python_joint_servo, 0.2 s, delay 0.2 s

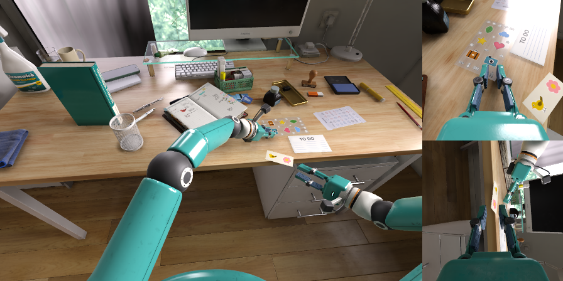R joints 48 33 119 83 63 -63, 484 -324 17, 74 62 -26, 33 -1 94, 25. L joints -26 76 51 48 24 98, 670 -254 19, 37 -75 -54, -90 -44 0, 16. Torso joints 467. Camera 138 -3 603, 65 -2 -76, -4 -100 0
right.servo_j([0.838, 0.574, 2.081, 1.457, 1.093, -1.097])
right.gripper.move(0.025)
left.servo_j([-0.457, 1.331, 0.882, 0.836, 0.423, 1.717])
left.gripper.move(0.016)
torso.move(0.467)

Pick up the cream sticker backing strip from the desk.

right.servo_j([0.869, 0.736, 2.064, 1.583, 1.294, -1.464])
left.servo_j([-0.457, 1.333, 0.879, 0.833, 0.424, 1.720])
